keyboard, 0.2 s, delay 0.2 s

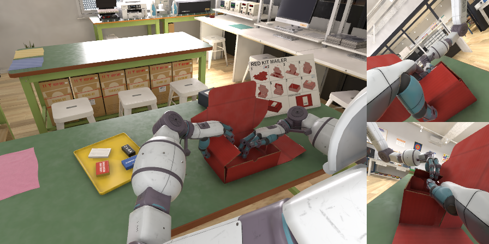R 298 686 819, -40 84 -37, -89 -44 -5, 0, tips 71 128 91, 30 112 155, 6 122 158. L 134 591 770, 36 89 30, -84 44 -32, 76, tips 19 -5 153, 30 -104 154, 6 -100 154. Base. Camera 685, 0 53 85, 100 1 0

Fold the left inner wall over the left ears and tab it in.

L> a1 r7 s2 i3 e1 l6 z29 thumb 1 7 0 index 0 -2 0 middle 0 -5 0
